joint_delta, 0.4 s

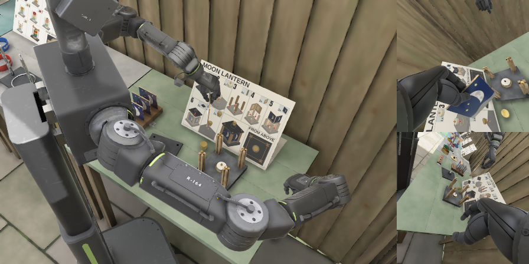R joints 69 61 -85 68 124 -74 -96, 504 -361 1054, 0 0 -100, -3 100 0, 18, tips 12 17 105, 13 61 105, 5 36 62, -8 33 55, -18 33 50. L joints 61 48 -79 125 42 -63 40, 456 80 1093, 5 3 -100, -78 63 -2, 0, tips 13 -33 104, 17 -45 106, 3 -44 104, -11 -41 102, -23 -41 92. Torso joints 915. Base. Camera -4 -738 2020, 29 58 -76, 89 -45 1

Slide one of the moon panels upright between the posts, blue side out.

R500501500501500500500499t500500500i500500500m500500500l500500500 L500500500501499500501501t498486495i500511496m500501499r500502499l500500500 B505506479
